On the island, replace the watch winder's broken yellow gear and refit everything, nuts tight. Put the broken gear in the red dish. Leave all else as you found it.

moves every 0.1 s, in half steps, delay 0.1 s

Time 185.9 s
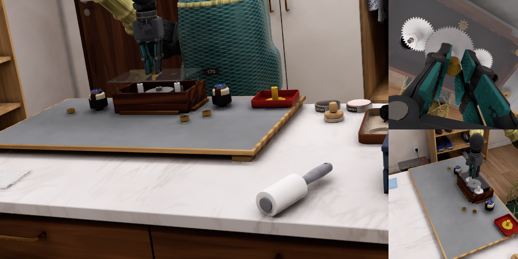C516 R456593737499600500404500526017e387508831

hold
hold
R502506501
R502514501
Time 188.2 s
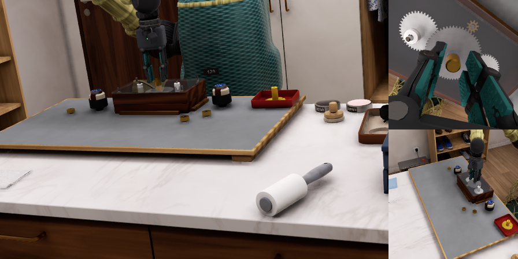C516 R456596737500600500400500506036e383512830

R462472532500428500500e441528530
R442482550500428500500e425534546
R430496561502426501500e419542556
R426506563502426501500e419548559
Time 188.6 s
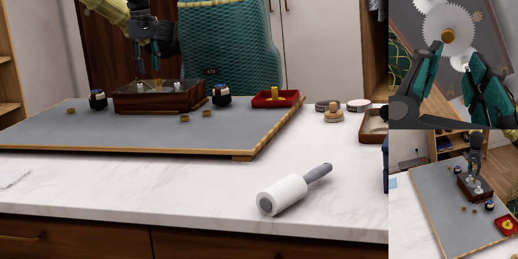C516 R446591746500600499412500453038e367519839

R429516563502428501500e421552560
R430520564502428501500e425556561
R430530561502426501500e431562560
R433540556502426501500e435564557
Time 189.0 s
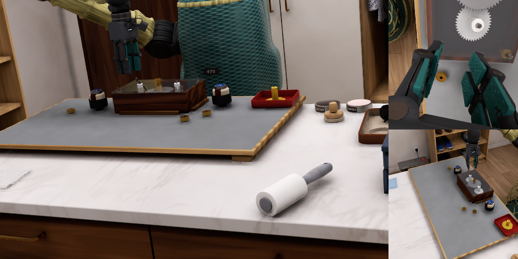C516 R430594760500600499451499413038e350532853

R445552550502426501500e444564547
R457560539502428501500e455558537
R475556522502440501500e472546517
R492544509502454501500
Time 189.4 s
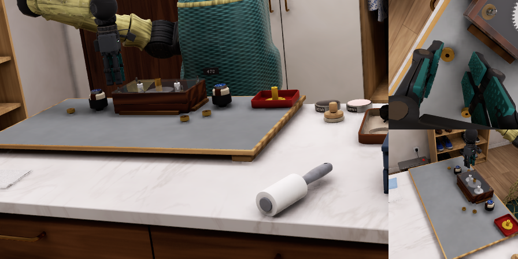C516 R418606769500600499503499400038e340545861

R501524503500474500500
R503506499500492500500
hold
hold
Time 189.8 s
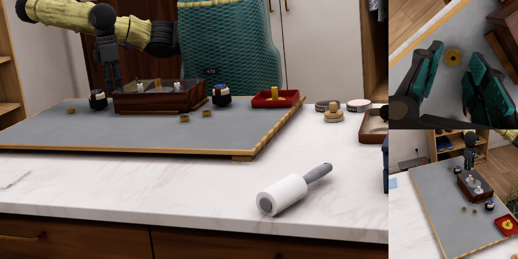C516 R418611770500600500520500402038e339547861

R502510501
R502522501
R502532501
R502534501
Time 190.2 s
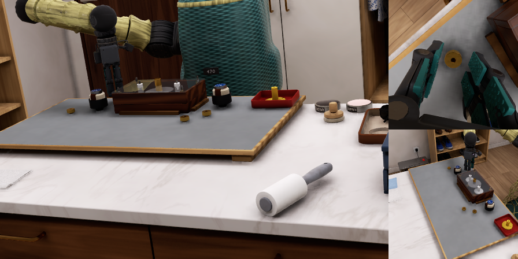C516 R418614770500600500519500402038e339548860

R502522501
R500508500
hold
hold
